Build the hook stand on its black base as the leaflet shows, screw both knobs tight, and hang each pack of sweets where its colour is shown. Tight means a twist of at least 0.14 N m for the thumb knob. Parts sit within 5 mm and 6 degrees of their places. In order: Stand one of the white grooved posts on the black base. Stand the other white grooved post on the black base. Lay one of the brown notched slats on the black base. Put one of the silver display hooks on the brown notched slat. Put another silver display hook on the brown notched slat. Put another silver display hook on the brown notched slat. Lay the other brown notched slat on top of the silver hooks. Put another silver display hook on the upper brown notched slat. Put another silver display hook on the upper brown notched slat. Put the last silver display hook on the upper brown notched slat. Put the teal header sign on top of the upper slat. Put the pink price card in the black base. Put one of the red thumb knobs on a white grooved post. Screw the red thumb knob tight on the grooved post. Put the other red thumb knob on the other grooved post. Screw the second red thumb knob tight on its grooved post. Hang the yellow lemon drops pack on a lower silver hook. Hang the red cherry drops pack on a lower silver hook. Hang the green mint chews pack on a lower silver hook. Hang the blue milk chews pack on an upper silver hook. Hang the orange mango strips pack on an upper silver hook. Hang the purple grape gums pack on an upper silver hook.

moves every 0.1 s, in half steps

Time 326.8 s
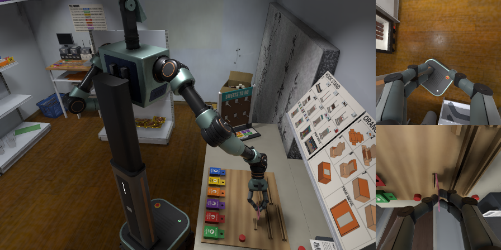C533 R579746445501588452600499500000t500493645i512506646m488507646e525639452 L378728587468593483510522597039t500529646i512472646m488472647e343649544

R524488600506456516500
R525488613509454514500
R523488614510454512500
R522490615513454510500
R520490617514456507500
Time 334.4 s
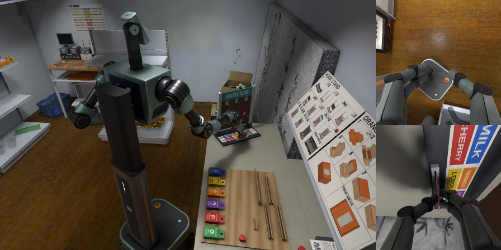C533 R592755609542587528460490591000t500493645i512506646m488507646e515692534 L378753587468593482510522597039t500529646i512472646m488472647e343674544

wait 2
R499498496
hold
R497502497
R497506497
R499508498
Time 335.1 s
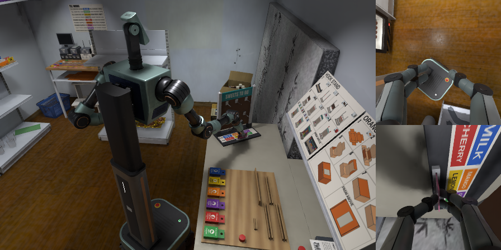C533 R591757609542587528460490591000t500493645i512506646m488507646e515692534 L378753587468593482510522597039t500529646i512472646m488472647e343674544

R499508498
R499508498
R499508498
R499506498
R499506498
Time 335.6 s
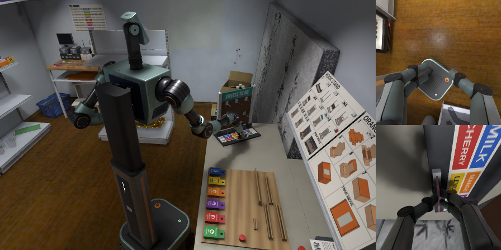C533 R591759609542587528460490591000t500493644i512506646m488507646e515692535 L378753587468593482510522597039t500529646i512472646m488472647e343674544

R499508498
R499498498
hold
hold
hold
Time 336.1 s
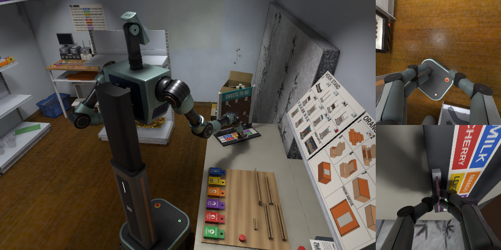C533 R591759609542587528460490591000t500493644i512506646m488507646e515692535 L378753587468593482510522597039t500529646i512472646m488472647e343674544

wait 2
R499498498t500512494i500492497m500489496
Rt500505498i500497499m500496499
Rt500499500i500501500m500501500
R499498498t500498500i500502500m500502500
Rt500497500i500503500m500503500
Rt500496500i500504500m500504500
Rt500491500i500508500m500508500
Ri500508500m500508500
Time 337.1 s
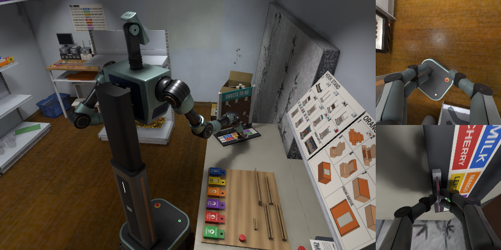C533 R591759609542587528460490591008t500487645i512512646m488512647e515692535 L378753587468593482510522597039t500529646i512472646m488472647e343674544

hold
hold
Rt500499501
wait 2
R499496498
hold
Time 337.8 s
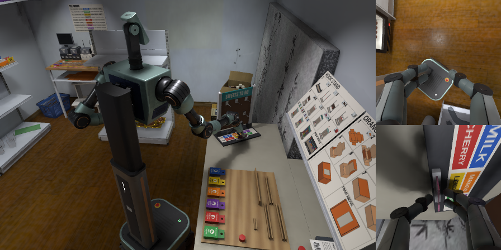C533 R591759609542587528460490591020t500481646i512518646m488518647e515692535 L378753587468593482510522597039t500529646i512472646m488472647e343674544

R495490497
R491482492
R487472490
R484468487
R487470490
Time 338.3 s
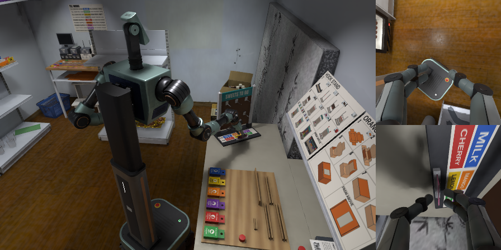C533 R589753607542587528460490591020t500481646i512518646m488518647e513694532 L378753587468593482510522597039t500529646i512472646m488472647e343674544

R488478492
R493488495
R497496497
hold
hold
R505488493503502500500t500497500i500503500m500503500
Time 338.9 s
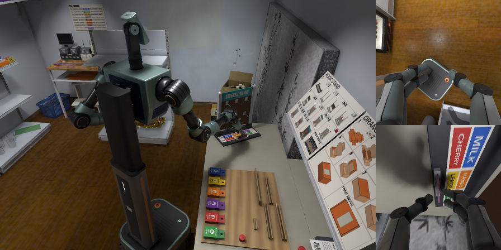C533 R588751606542587528460490591020t500481646i512518646m488518647e512695530 L378753587468593482510522597039t500529646i512472646m488472647e343674544

R510478484506504500500t500489500i500512500m500511500
R514466470510508499500t500488500m500512500
R517460455510508497500m500509500
R511470436502506493500
R502490425492502488500
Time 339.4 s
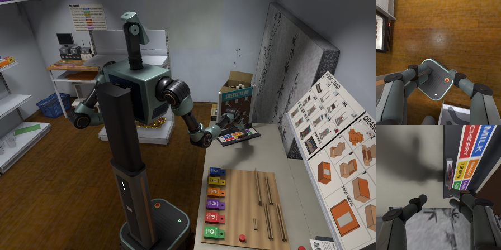C533 R591744595546584529465487593043t500469646i512529646m488530647e513697520 L378753587468593482510522597039t500529646i512472646m488472647e343674544

R499512433480496486500
R497524453470492486500
R499518477472492492500
R501504492481494496500
R502498499489498499500
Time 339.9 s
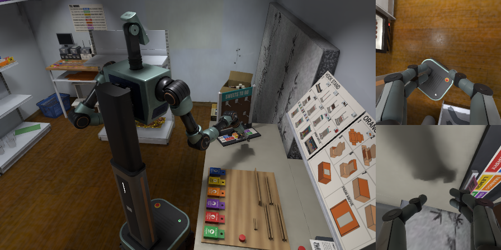C533 R591747586552584515459509591044t500469646i512530646m488530647e510698516 L378753587468593482510522597039t500529646i512472646m488472647e343674544

hold
hold
hold
R499496498 L499498498
R499490498e499492498 L499490498e500492500
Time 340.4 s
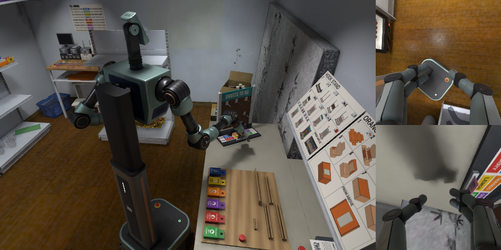C533 R591747586551585514460510591044t500469646i512530646m488530647e510698517 L378752587468593482510522597039t500529646i512472646m488472647e343674544

R499476498e499478498 L499476498e500476500
R500460500e500464500 L499462498e498464501
R500446500e500458500 L499450498e497456503
R499448498e500458500 L500450500e497456503
R499450498e499458498 L500452500e498456501
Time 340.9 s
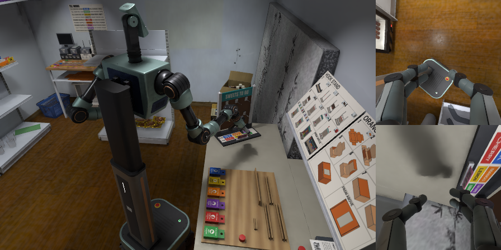C533 R591736586552585514460510591044t500469646i512530646m488530647e510690517 L378741587468593482510522597039t500529646i512472646m488472647e342665544

R499458498e499458498 L499458498e500458500
R500458500e499458498 L499458498e500458500
R499460498e500458500 L499460498e500458500
R499456498e499458498 L499458498e500458500
R497460500e497460500 L499462498e502460499
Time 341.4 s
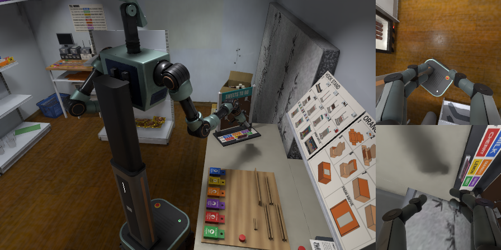C533 R591725586552585514460509591044t500469646i512530646m488530647e510679517 L378730587468593482510522597039t500529646i512472646m488472647e342654544

R499470498e497460500 L499470498e506462498
R499486498e497476500
L500496500
hold
R500496500
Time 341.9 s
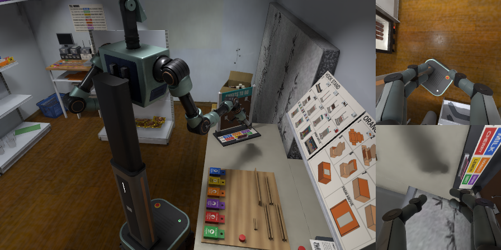C533 R591722586551585514460509591044t500469646i512530646m488530647e510673517 L378728587468593482510522597039t500529646i512472646m488472647e343649544

hold
B499499500
B491495500
B478488500
B466482500
B461479500
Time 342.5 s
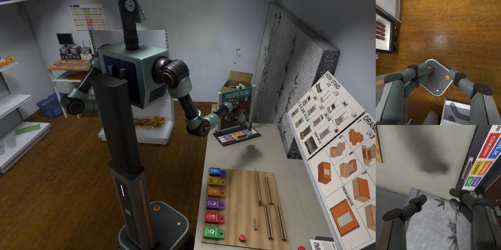C533 R590723579551585513460510591044t500469646i512530646m488530647e508674508 L376728580468593482510523597039t500529646i512472646m488472647e341649535

B464481500
B476487500
hold
hold
hold
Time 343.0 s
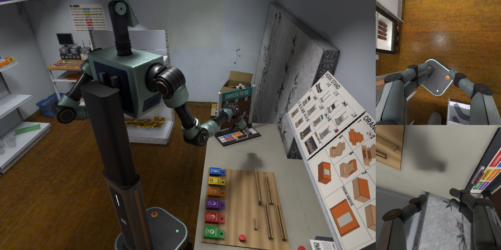C533 R587722564552584515459509591044t500469646i512530646m488530647e506673497 L374727565468593483510521597039t500529646i512472646m488472647e339650523

hold
hold
R496494483502500499500
hold
hold
